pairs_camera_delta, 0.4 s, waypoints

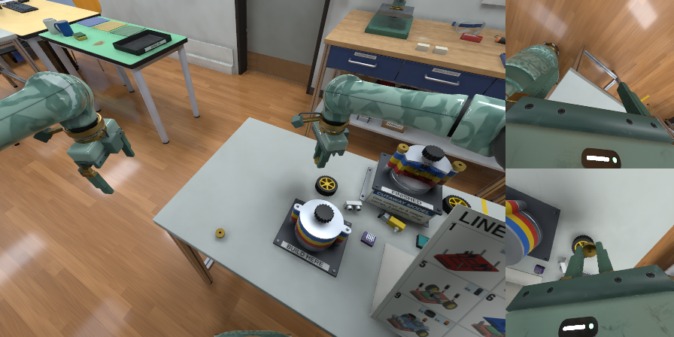R 193 -25 618, 0 64 77, -13 -77 63, 23. L -340 3 544, 0 64 77, 7 -77 64, 110. Base. Head 0 50. Camera 568, 0 -64 -77

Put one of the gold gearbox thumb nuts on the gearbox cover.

R: position x=-51 y=+42 z=-93 rotation rx=-0.9 ry=-26.1 rz=-31.1 grip=-23 | L: position x=+0 y=+0 z=+0 | base forward=+0 left=+0 turn_left=+0.0 | head pan=-0.2 tilt=+0.1
